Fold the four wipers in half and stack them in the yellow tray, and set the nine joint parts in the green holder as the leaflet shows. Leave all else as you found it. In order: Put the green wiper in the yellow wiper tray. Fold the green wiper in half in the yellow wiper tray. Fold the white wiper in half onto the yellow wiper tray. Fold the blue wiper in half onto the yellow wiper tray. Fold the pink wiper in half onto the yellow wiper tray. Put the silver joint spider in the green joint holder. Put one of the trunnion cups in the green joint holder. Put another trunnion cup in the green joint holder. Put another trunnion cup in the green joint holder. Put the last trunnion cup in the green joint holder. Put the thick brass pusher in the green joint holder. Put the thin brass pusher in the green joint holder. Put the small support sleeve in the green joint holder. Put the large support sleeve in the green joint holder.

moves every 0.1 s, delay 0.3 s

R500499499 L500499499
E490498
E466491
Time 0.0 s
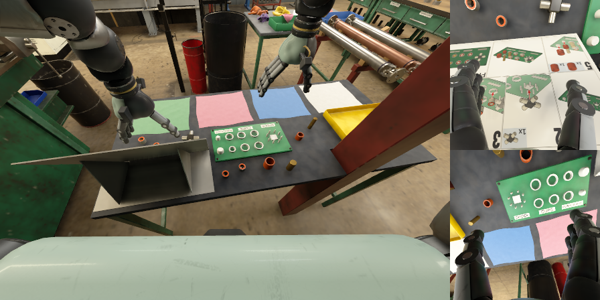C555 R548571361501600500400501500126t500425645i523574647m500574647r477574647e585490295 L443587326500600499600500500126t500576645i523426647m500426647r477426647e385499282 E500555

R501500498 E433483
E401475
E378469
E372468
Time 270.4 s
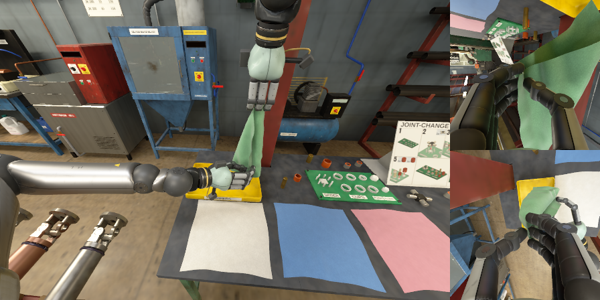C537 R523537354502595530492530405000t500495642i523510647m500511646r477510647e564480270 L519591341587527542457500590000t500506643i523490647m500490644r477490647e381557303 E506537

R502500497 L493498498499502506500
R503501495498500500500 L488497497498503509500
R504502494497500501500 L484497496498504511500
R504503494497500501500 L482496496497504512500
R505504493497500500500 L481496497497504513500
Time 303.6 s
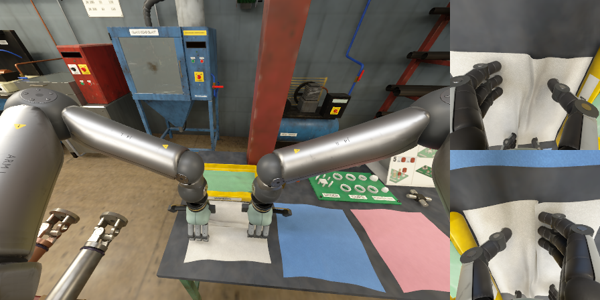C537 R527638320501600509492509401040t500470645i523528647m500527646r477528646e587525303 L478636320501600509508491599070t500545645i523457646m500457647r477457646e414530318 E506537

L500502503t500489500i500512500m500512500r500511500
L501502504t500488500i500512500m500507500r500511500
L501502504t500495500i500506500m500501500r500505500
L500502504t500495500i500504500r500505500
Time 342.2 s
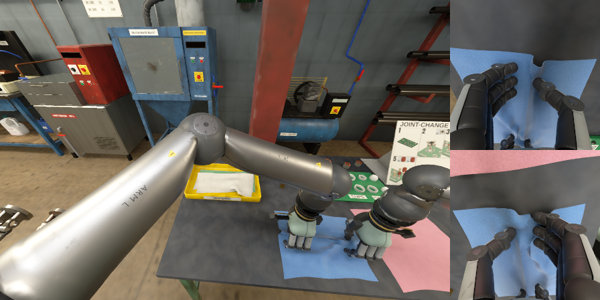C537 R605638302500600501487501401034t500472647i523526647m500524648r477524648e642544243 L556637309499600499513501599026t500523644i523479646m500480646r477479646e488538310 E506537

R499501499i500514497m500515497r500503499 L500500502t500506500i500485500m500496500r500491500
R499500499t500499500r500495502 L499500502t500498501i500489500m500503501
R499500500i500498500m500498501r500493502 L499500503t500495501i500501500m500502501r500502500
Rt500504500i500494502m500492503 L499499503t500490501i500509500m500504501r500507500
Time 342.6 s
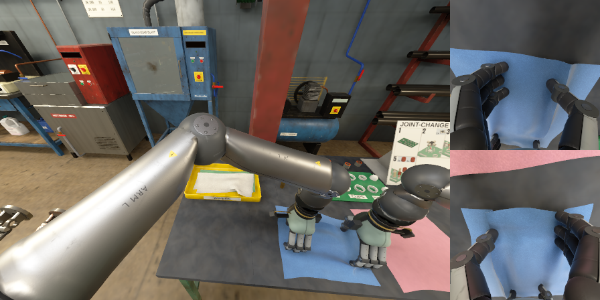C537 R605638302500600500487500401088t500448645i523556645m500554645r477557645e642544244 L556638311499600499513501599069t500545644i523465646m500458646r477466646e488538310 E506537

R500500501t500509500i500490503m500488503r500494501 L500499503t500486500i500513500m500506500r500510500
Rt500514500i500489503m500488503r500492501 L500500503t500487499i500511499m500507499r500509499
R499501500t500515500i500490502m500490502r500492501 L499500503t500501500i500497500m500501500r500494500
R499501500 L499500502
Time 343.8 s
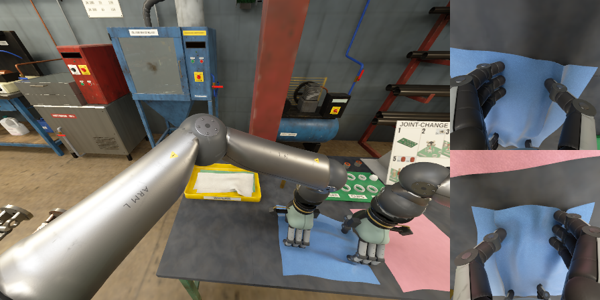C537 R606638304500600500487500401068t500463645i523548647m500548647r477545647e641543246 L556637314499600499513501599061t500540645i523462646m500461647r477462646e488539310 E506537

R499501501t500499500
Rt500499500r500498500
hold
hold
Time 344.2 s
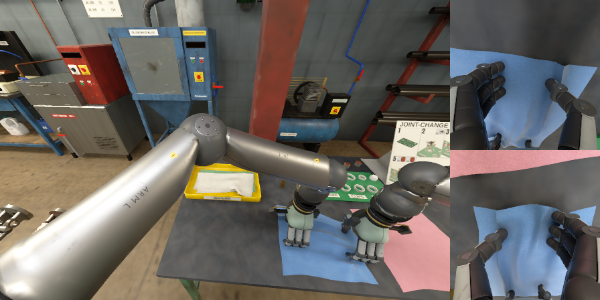C537 R606638305500600500487500401063t500464644i523547646m500545646r477542646e641543246 L557637315499600499513501599062t500541645i523462646m500461647r477462646e488539310 E506537

Lt500502500
hold
R499498500500500500500t500502500i500496500m500496500r500498500 L499498500t500498500i500503500m500503500r500503500
R499493500497500501500t500506499i500493500m500493500r500495500 L499493501498500500500t500494500i500507500m500507500r500507500
R500487504495500501500t500512499i500492500m500491500r500493500 L500487505496500500500t500490500i500510500m500510500r500505500
R501482511495500500500t500513498i500492500m500491500r500492500 L501482511495500500500t500490500i500505500m500505500r500505500
R501484513496500500500t500511498i500492499m500492499r500492499 L501484511496500500500t500495500i500504500m500505500r500505500
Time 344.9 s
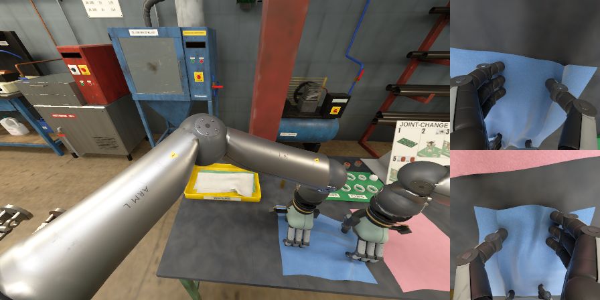C537 R605638305500600499487499401060t500464644i523543646m500542646r477540646e641542247 L556637314499600498513502599061t500541645i523463646m500462647r477463646e488538310 E506537

R500491507t500498501i500499500m500499500r500499500 L500492506t500496500i500503500
Ri500498500m500498500r500498500 Lt500496499m500503499r500502500
Rt500494502i500496501m500496501r500497501 Lt500499500i500500501m500501500
Lt500498500i500501500m500501500r500501500
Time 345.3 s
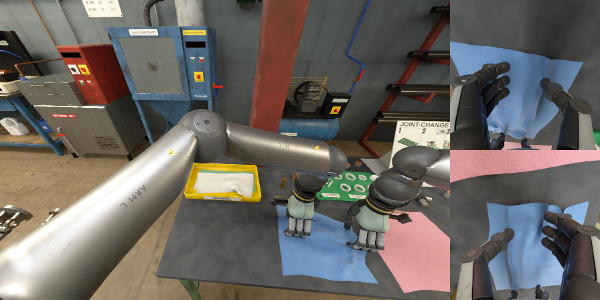C537 R606632308499600492487492401040t500476643i523535646m500534646r477532646e639538252 L557631318499600493513508599046t500532645i523469646m500469647r477469646e488536309 E506537

Ri500495500m500496500 Lt500494499i500503500m500503500r500504500
Rt500501500i500499500m500499500r500499500 Lt500499500i500501500m500501500r500500501
Rt500499500i500498500m500499500r500499500 Lr500501500
Ri500498500 L499499499m500499500r500499500
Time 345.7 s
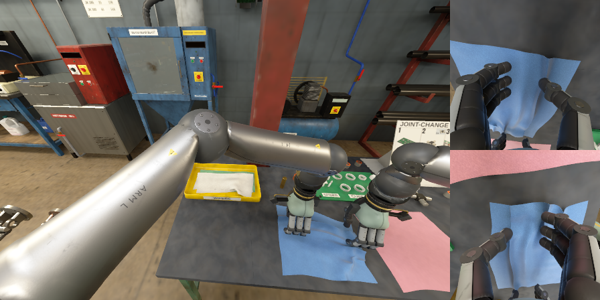C537 R606632309499600492487492401041t500471645i523531647m500530647r477529647e638538253 L557631319499600492513508599041t500530645i523471647m500472646r477471646e488536309 E506537

hold
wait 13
R497499499 L497499499 B500499500
R495499498 L495499498 B501497500
R493499497 L493499497 B502494500
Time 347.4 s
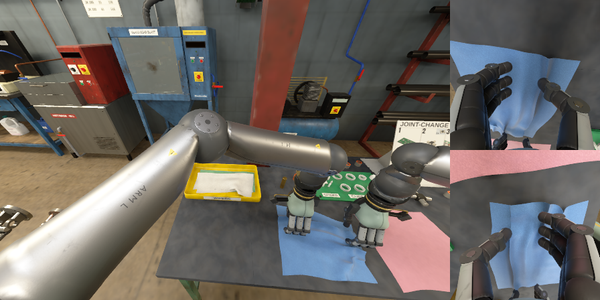C537 R606632309499600492487492401040t500470645i523528647m500528647r477528647e638538253 L557631319499600492513508599039t500529645i523472647m500472646r477472647e488536309 E506537

R492499497 L491499497 B503492500
R489499497 L489499497 B504490500
R487499497 L488499497 B504489500
R485499496 L486499497 B505487500
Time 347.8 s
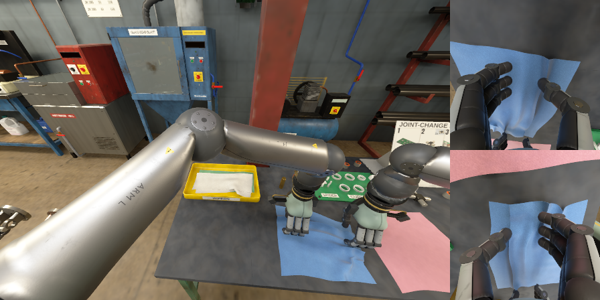C537 R605632308499600492487492401040t500470645i523528647m500528647r477528647e638538253 L556631318499600492513508599039t500529645i523472647m500472646r477472647e487536310 E506537

R485499495 L485499495 B505487500
R485499496 L484499495 B505486500
R485499496 L484500496 B505486500
R484499495 L484499496 B505485501
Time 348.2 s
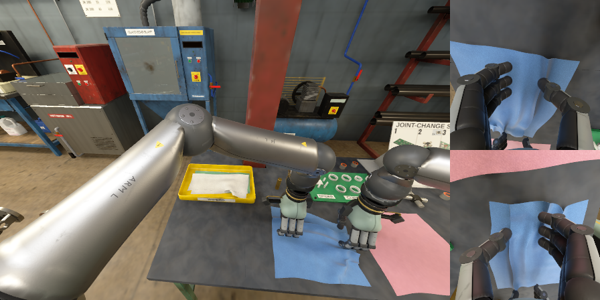C537 R598632307499600492487492401040t500470645i523528647m500528647r477528647e638537255 L549631317499600493513508599039t500529645i523472647m500472646r477472647e480535314 E506537

R485499496 L486499496 B505486500
R486499496 L486499496 B505487500
R488499496 L488499496 B504489500
R489499497 L488499497 B503491500
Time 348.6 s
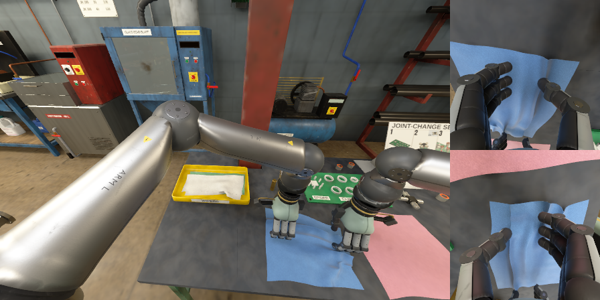C537 R593632305499600492487492401040t500470645i523528647m500528647r477528647e636537257 L544631315499600492513508599039t500529645i523472647m500472646r477472647e474535316 E506537

R490498497 L490499497 B503493500
R493498497 L493499497 B502495500
R496499499 L496499498 B501496500
R498500499
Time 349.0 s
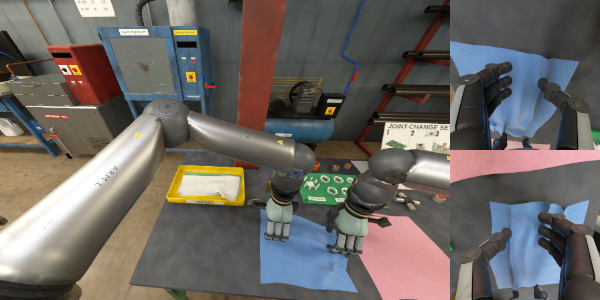C537 R588632304499600492487492401040t500470645i523528647m500528647r477528647e635536259 L539631314499600492513508599039t500529645i523472647m500472646r477472647e470534318 E506537

hold
hold
R500499503496500500500 L499500510496500500500
R502500506492500500500 L500502521492500500500
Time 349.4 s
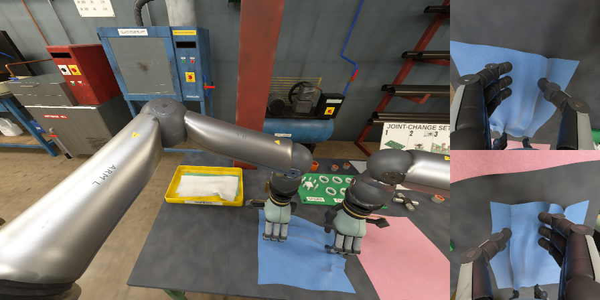C537 R587632304499600492487492401040t500470645i523528647m500528647r477528647e635536260 L538631314499600492513508599039t500529645i523472647m500472646r477472647e469534319 E506537

R503505508491500500500 L500506524491500500500
R502509507492500500500 L501509520492500500500
R501509503495500500500 L500509512495500500500
R501507500 L499507505
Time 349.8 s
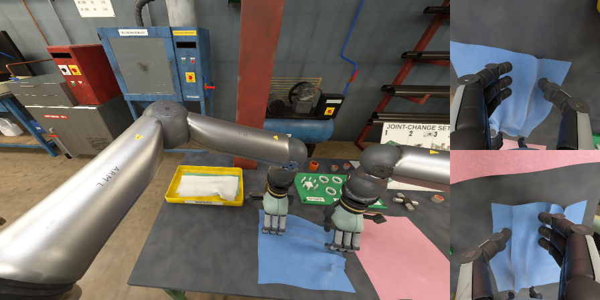C537 R588633306499599483487483402040t500470645i523528647m500528647r477528647e632535266 L538632321499598483513517598039t500529645i523472647m500472646r477472647e470537319 E506537

R500505499 L499505500
R499502500 L499503500
R499501502
R499500504 L498501501
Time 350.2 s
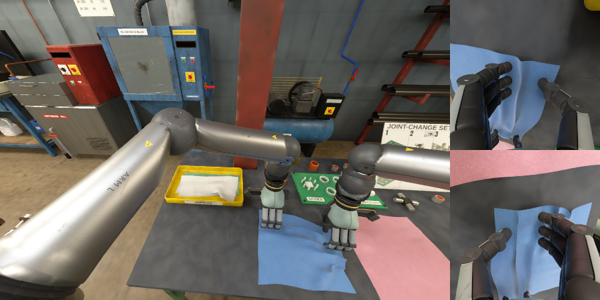C537 R589636307499598478487478403040t500470645i523528647m500528647r477528647e630536270 L539635324499598478513522597039t500529645i523472647m500472646r477472647e472539318 E506537

R499500507 L498501502t500502501
R499500509t500498501 L498500503
R499499510 L498500503t500504501
R500499511 L497500503t500505501
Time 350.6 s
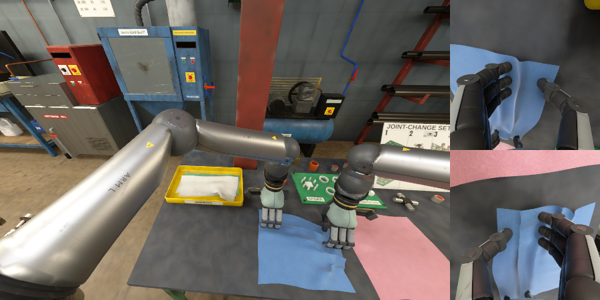C537 R589637309499598479487479403039t500472644i523528647m500528647r477528647e630536271 L539636325499598478513522597037t500527644i523472647m500472646r477472647e473540319 E506537

R500500511t500497501 L497500503
R499500511 L498500504t500506501
R499499511500500500500t500496501 L498500504
R500499511t500495501 L498500503t500506501
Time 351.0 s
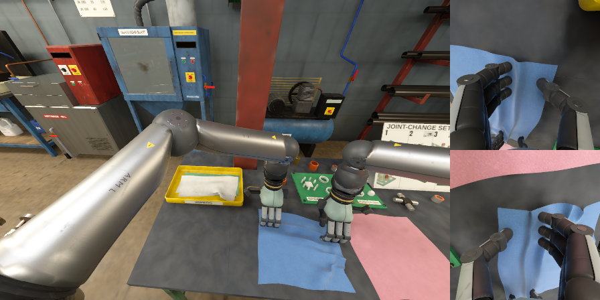C537 R589637313499598478487478403039t500472644i523528647m500528647r477528647e628536274 L539636326499598478513522597037t500527644i523472647m500472646r477472647e473540319 E506537

R500500510 L498500503t500506501
R500500510 L498500503t500507501
R500500511t500495501 L498501503
R500500511e492497509 L498501504t500506502
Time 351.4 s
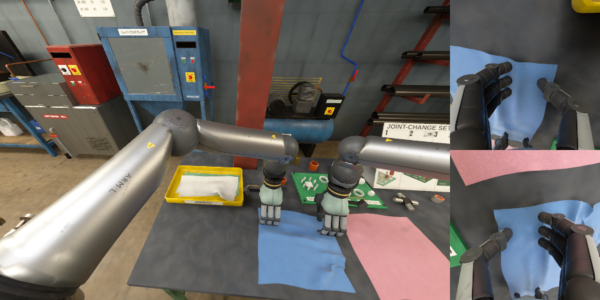C537 R589637318499598478487478403039t500472645i523528647m500528647r477528647e626536277 L538636328499598478513522597038t500528644i523472647m500472646r477472647e473540318 E506537

R499500510 L498501504t500507502
R499500510t500494501 L497501504
R500500510 L497501503
R500500509 L498501503
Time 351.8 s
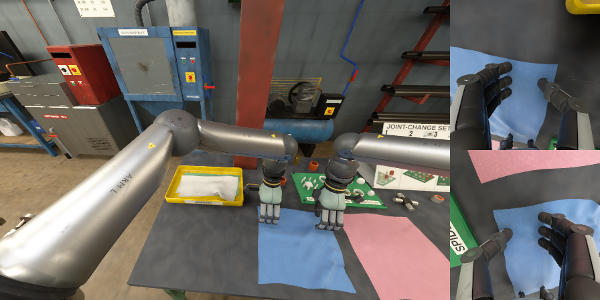C537 R590637323499598478487478403039t500471645i523528647m500528647r477528647e623535280 L538636329499598478513522597039t500528644i523472647m500472646r477472647e473540319 E506537

R499500506 L498501503t500508501
R499500504
Rt500494501
hold
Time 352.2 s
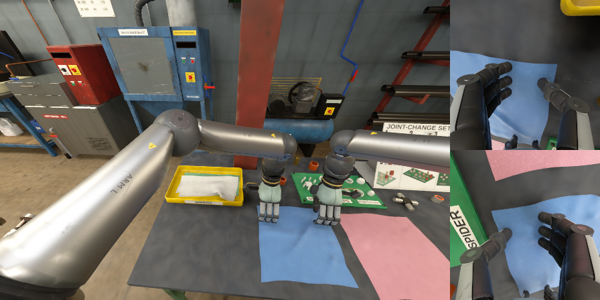C537 R590637327499598478487478403040t500471645i523528647m500528647r477528647e621535283 L538635330499598478513522597039t500529645i523472647m500472646r477472647e474540318 E506537

hold
Lt500508502
R499498499t500501501i500497500m500497500r500497500 L498499500t500499501i500503500m500503500r500503500
R499494498502500500500t500503500i500498500m500498500 L499495498502500500500t500497500i500502500m500502500r500502500
R498491492504499500500t500509498i500496499m500496499r500496499 L500491492504499500500t500498500m500501500r500501500
R497488482507498500500t500514496i500494498m500493498r500493498 L500488481507498500500t500497499i500501500m500501500r500501500
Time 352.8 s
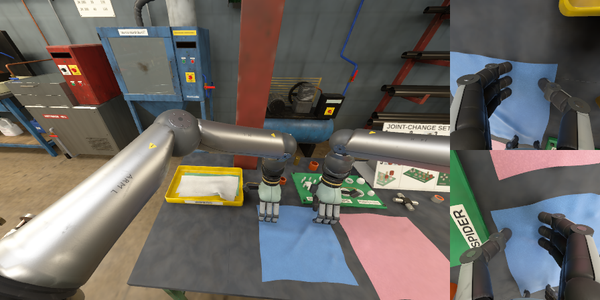C537 R590637328499598478487478403040t500470645i523528647m500528647r477528647e620535284 L538635330499598478513522597040t500529645i523472647m500472646r477472647e474540318 E506537

R496490471509497500500t500501500i500499500m500499500r500499500 L501489471509497500500t500493498i500504499m500503499r500504499
R496494462510497499500r500502501 L502494463510497499500t500498500i500501500m500501500r500501500
R496501462509498499500r500503501 L502500462509497499500
R496506468508498500500e517507470 L501505467508498499500
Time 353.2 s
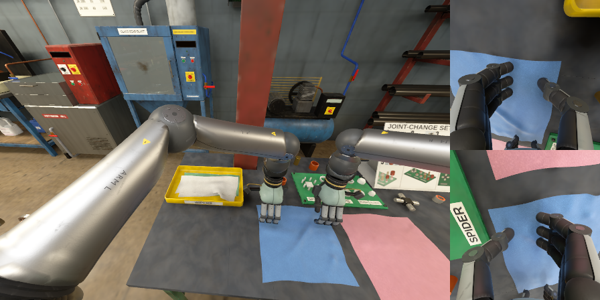C537 R589633323499599486489486402027t500478643i523523645m500523645r477522646e628534273 L538632325499599486511514598036t500528645i523474647m500474646r477474647e470536318 E506537

R496508477505498500500e511506480 L500508476505498500500t500501500
R497509486 L499509486
R498509493 L499509494
R499507497500500500500 L499508498
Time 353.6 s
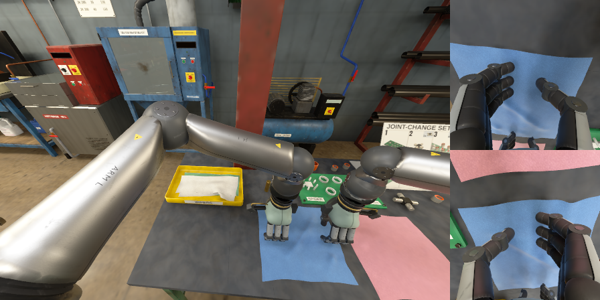C537 R588634310500600498492498400033t500474645i523524646m500525646r477525647e635536262 L539633313500600499508501600033t500526645i523476647m500475646r477475646e470536319 E506537

R499504499 L499505498
R499502498
hold
hold
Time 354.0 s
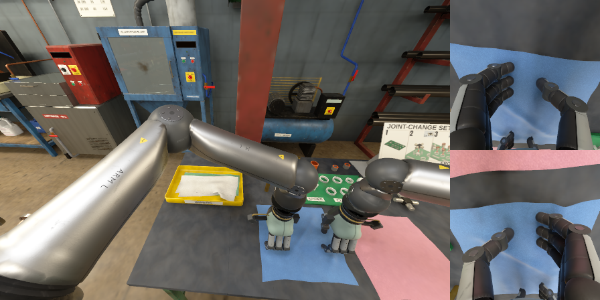C537 R587638306500600500493500400033t500474645i523525646m500525646r477525647e636539260 L539637309500600500506500600034t500526645i523476647m500475646r477475647e472538318 E506537

hold
Rt500503500i500497500m500497500r500497500 L499500499502500500500t500497500i500503500m500503500r500503500
Rt500507500i500494500m500494500r500493500 L499500499504500499500t500493500i500507500m500506500r500507500
Rt500510500i500491500m500490500r500490500 Lt500490500i500505500m500509500r500510500
Rt500505500i500496500m500495500r500495500 L499500500t500495500i500505500m500504500r500505500
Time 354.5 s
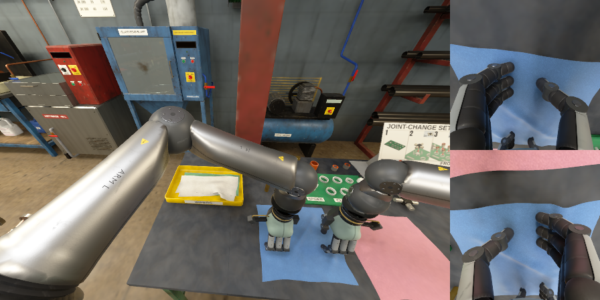C537 R587638306500600500493500400034t500473645i523524646m500525646r477524646e636539260 L539637309500600500506500600034t500526645i523476647m500475646r477475647e472538319 E506537

Rt500506500i500496500m500495500r500495500 L499501500501500500500t500495500i500499500m500505500r500505500
Rt500504499i500499500m500499500r500499500 Li500503500m500501500r500501500
Rt500509497i500497499m500497499r500496499 Lt500493498i500506499m500503499r500504499
R499501497t500514495i500494498m500494498r500494498 L499500500t500489496i500509498m500506498r500506498
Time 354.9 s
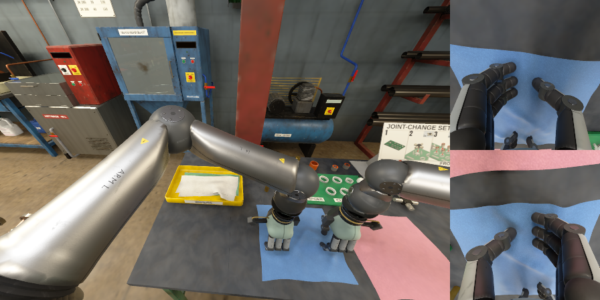C537 R587638307500600501493501400021t500478645i523518646m500517646r477517647e636539260 L539637309501600503506497600019t500519645i523478647m500482646r477483647e472538319 E506537

Rt500513495i500494498r500494498 Lt500489495i500510498m500506498r500507498
Rt500509497i500495499m500495499r500495499 Lt500491496i500508498m500505498
Rr500496499 Lt500506503i500498501m500498501r500497501
Rt500502500r500498500 Lt500508504i500497502m500496502r500496502
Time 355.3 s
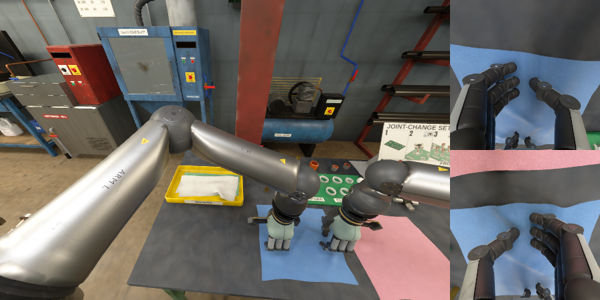C537 R587638306500600500493500400012t500485643i523515645m500514646r477514646e636539260 L539637309500600503506497600011t500514643i523481646m500485646r477486646e472538318 E506537

Rt500500501i500500501m500498500 Lt500509504i500498502m500497502
Rt500498501i500501501r500501501 Lr500498501
Rt500497501m500499500r500502501
Rt500497502i500501501
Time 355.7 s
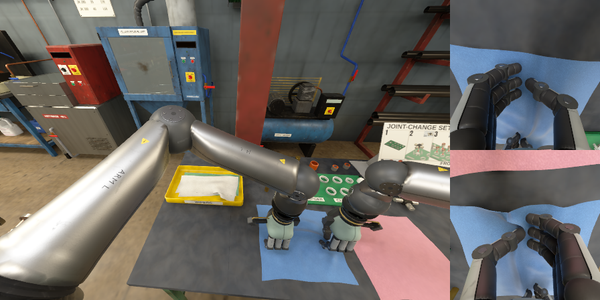C537 R587638306500600500493500400003t500491642i523510644m500512645r477509645e636539260 L539637309500600504506496600009t500513644i523485646m500486646r477487646e472538318 E506537

Rt500497502m500500501
Rt500497502i500502501r500501501
hold
Ri500501501
hold
R499498499t500498500i500502500m500502500r500502500 L499497499t500504500i500496500m500496500r500496500
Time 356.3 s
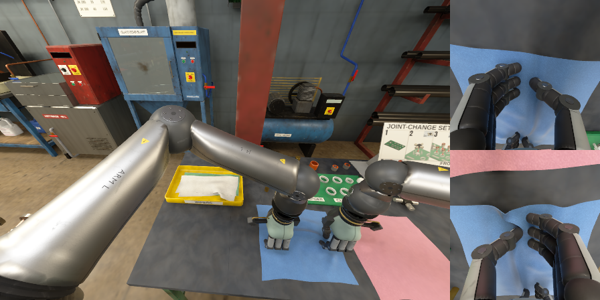C537 R587638306500600500493500400007t500487644i523512646m500512646r477510646e636539260 L539637309500600504506496600013t500516645i523486647m500486646r477486647e472538318 E506537

R500494499t500490501i500510501m500510501r500510501 L499494499499500500500t500507500i500491500m500493500r500493500
R502490496499500500500t500482501i500518501m500518501r500519501 L496490499496500500500t500510500i500489500m500490500r500490500
R505487492496500500500t500481500i500519500m500519500r500519500 L492488498493500501500t500512500i500489500m500489500r500488500
R506489489494500500500r500514500 L491490497492500501500t500513500i500489500m500488500r500488500
R506495490493500500500 L492495497493500500500t500510500i500491500m500490500r500490500e492497502
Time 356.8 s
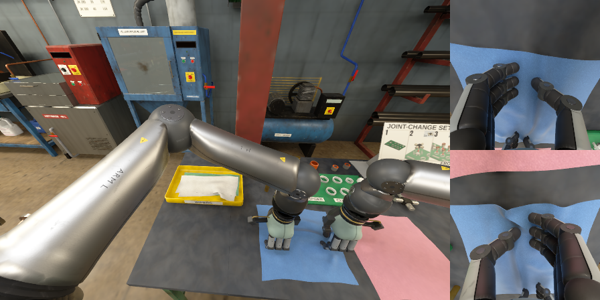C537 R588636305500600499493499400022t500480645i523519647m500520647r477519647e637538258 L538635308500600501507499600024t500521645i523479647m500480646r477480647e471537319 E506537

R504499492495500500500 L494499498495500500500e495497501
Le499499500
R499499498499500500500 L499500499499500500500i500499500
Lt500501500
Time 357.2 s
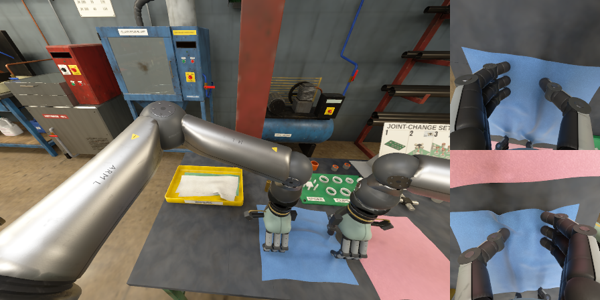C537 R591633301499600491493491401049t500466645i523532646m500533647r477532647e637538257 L536632307499600491507509599047t500533645i523468647m500468646r477468647e467536320 E506537

hold
R499500503502500500500r500499500 L500500502502500500500t500504500i500497500m500497500r500497500
R498501511504500500500t500504500i500498500m500498500r500497500 L501501508505500500500
R497502515506500500500t500501500i500499500m500499500r500498500 L502503512507500499500t500503500
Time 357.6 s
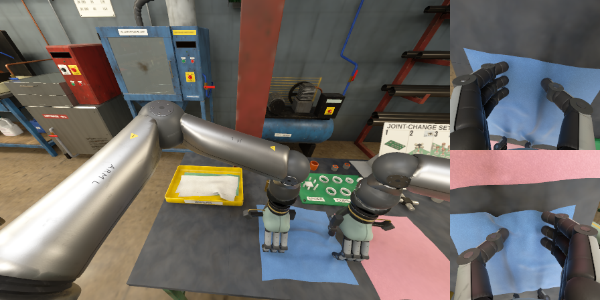C537 R591633301499599490493490401050t500466645i523533646m500533647r477532647e637538258 L535632307499600490507510599050t500534645i523467647m500467646r477467647e467536320 E506537

R497505514507500499500t500502500 L502505512508500499500
R497506510505500499500t500507499i500496500m500496500r500496499 L501506509506500499500
R497507506t500501500i500499500m500499500r500499499 L500507505504500500500
R498506502501500500500t500505499i500497499m500497499r500497499 L499506502502500500500
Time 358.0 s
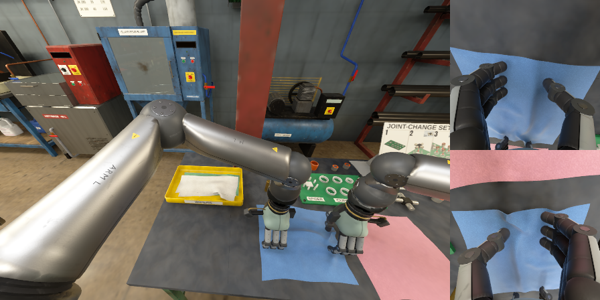C537 R590635307500600497493497400047t500467645i523532646m500532647r477530647e637538258 L537634312500600499507501600055t500537645i523465647m500464646r477464647e469535319 E506537

R498504500t500498500i500500501m500499500r500502500 L499504500
R499502499i500500501m500500501 L499502499
Ri500501501m500501501 L499501499
Ri500501500
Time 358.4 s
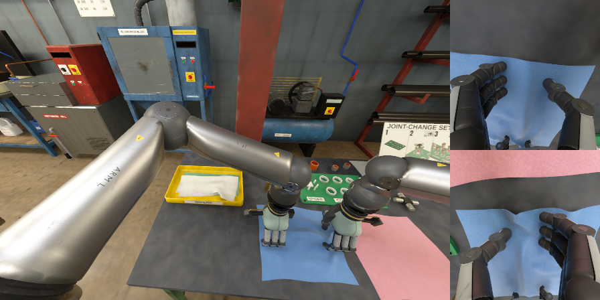C537 R589638309500600500493500400041t500471644i523529646m500529646r477528646e636539260 L537637314500600502507498600055t500537645i523464647m500464646r477464647e470536319 E506537

Rm500501500
hold
Rt500503500i500497500m500496500r500497500 Lt500497500i500503500m500503500r500504500
Rt500506500i500493500m500492500r500493500 Lt500493500i500507500m500507500r500507500
Rt500509500i500490500m500489500r500490500 Lt500490500i500510500m500510500r500510500
Rt500511500i500488500m500488500r500489500 Lt500488500i500512500m500512500r500512500
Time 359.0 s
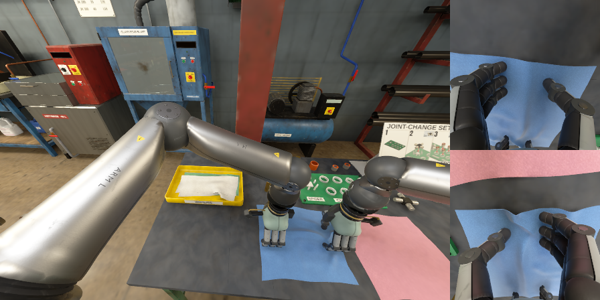C537 R589638309500600500493500400043t500469644i523529646m500529647r477530646e636539260 L537637314500600502507498600055t500537645i523465646m500464646r477464647e470537319 E506537

Rt500511500i500490500m500500499r500490500 Lt500488500i500512500m500512500r500512500
Rt500504500i500499500m500494499r500498500 Lt500488500i500499500m500512500r500512500
Rt500499500i500499500m500498499r500500501 Lt500498500i500502500m500501500r500501500
Rt500501500i500497500m500499500r500498500 Lt500494498i500508499m500502499r500503499
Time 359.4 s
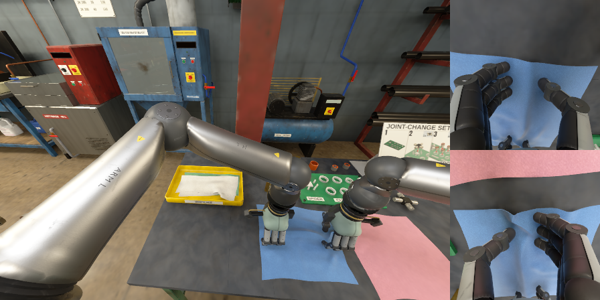C537 R590638309500600499493499400028t500479644i523518647m500525647r477518646e636539261 L537637314500600502507498600032t500526645i523471647m500477646r477476647e470537319 E506537

Ri500499500m500499500r500499500 Lt500498500i500505500m500502500r500503500
Rt500506498i500497499m500497499r500497499 Lt500499500i500501500m500500501r500501500
Rt500511496i500495498m500494498r500495498 Lt500496499i500502499m500502500r500503499
Rt500512496i500494498m500493498r500494498 Lt500490497i500506499m500505499r500505499
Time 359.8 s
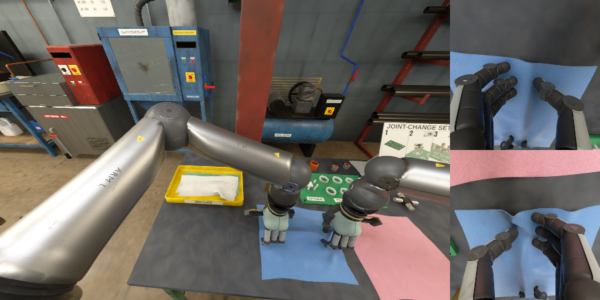C537 R590638309500600499493499400025t500481644i523518647m500524647r477517647e636539261 L537637314500600502507498600020t500519644i523471647m500481646r477482646e470537319 E506537

Lt500487496i500508499m500507498r500506498
Ri500495499m500496499r500496499 Lm500506498
Rt500492504i500502502m500501502r500503502 Li500509499m500505499r500504499
Ri500502502m500499502 Lt500495498i500508499m500504499r500504499
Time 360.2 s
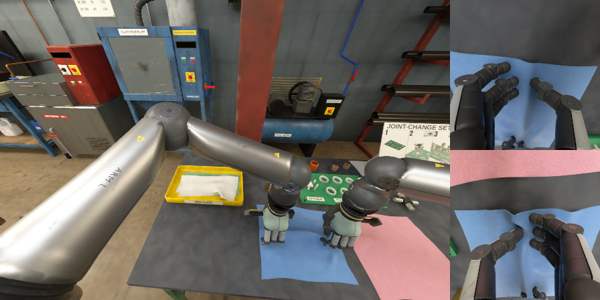C537 R589638309500600500493500400008t500492641i523513645m500518645r477512645e636539260 L537637314500600502507498600009t500512643i523471646m500485646r477486646e470537319 E506537

hold
Rt500498502m500502501r500501501 Lt500497499i500505499m500502500r500503500
Rt500504499i500499500m500500499r500498500 Lt500498500
R499499499t500508497i500497499m500498499r500495499 L499499499m500502500
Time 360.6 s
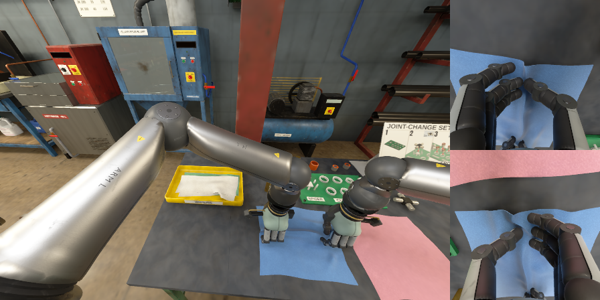C537 R589638309500600500493500400012t500487644i523513646m500517646r477513646e636539260 L537637314500600502507498600000t500507641i523478646m500490645r477490644e470537319 E506537

Rt500509497i500496499m500496499 Lt500498500i500502500r500502500
Rr500496498 Lm500503500
Ri500497500m500497500r500497499 Lt500497500
Rt500503499i500497499m500497499r500497499 Li500501500m500503499r500501500
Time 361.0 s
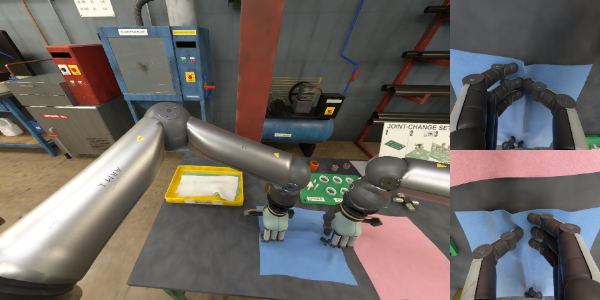C537 R589638309500600500493500400006t500491642i523511645m500515645r477510646e636539260 L537637314500600502507498600000t500505641i523482645m500491645r477492645e470536319 E506537

Rt500500501i500499500m500499500r500499500 Lt500499501m500502500
Rt500498501r500500501 Lt500501501i500499501r500499501
Rt500497502i500501501m500501501r500502501 Lt500502501m500501500
Rt500497502i500502501 Lt500502501r500499501
Rt500497502r500501501 Lt500503502i500499501r500499501
Lm500501500
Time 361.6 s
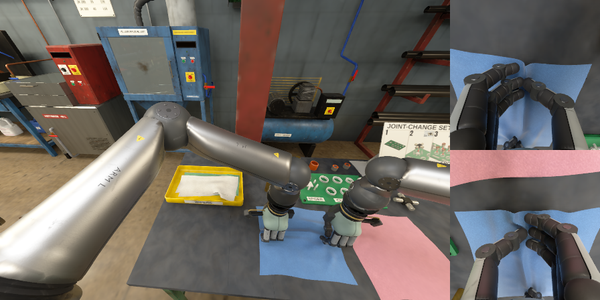C537 R589638309500600500493500400001t500494642i523508645m500513645r477507645e636539260 L537637314500600502507498600000t500506642i523482645m500491646r477493645e470536319 E506537

hold
hold
R500494499499500500500t500498500 L499494499499500500500m500499500
R501489499498500500500t500493501i500506501m500505501r500506501 L499489499497500500500t500507501i500495501m500494501r500494501
R504487497497500500500t500482501i500516501m500513501r500516501 L498488498495500500500t500518501i500490500m500483501r500483501
